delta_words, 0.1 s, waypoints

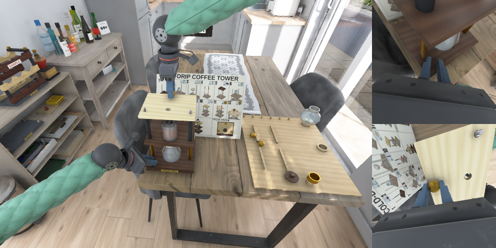R -54 361 593, 1 100 0, -10 0 -99, 27. L -136 608 467, 54 70 47, 65 0 -76, 16. Base. Camera 652, 0 66 75, 100 0 0

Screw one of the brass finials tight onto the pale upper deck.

R up 1 away 1 tipaway 0 open 15 L down 6 tipnear 1 tipleft 1 B500501500
